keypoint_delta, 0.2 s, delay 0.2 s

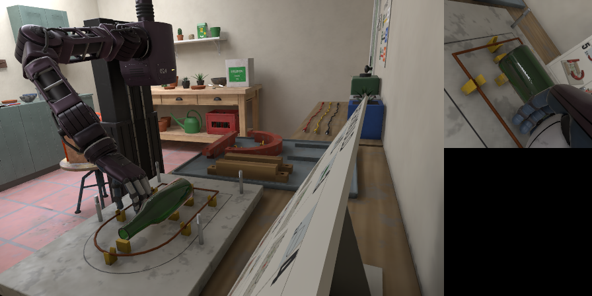R -206 282 544, -5 99 -11, 97 2 -23, 42, tips 12 12 104, 17 68 106, 3 64 105, -11 67 102, -23 71 91. Base. Camera 321, -2 29 96, 100 6 0

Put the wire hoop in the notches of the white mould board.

R500496500496501501504501499t500500500i500501500m500508501r500501500l500499500 B500500500
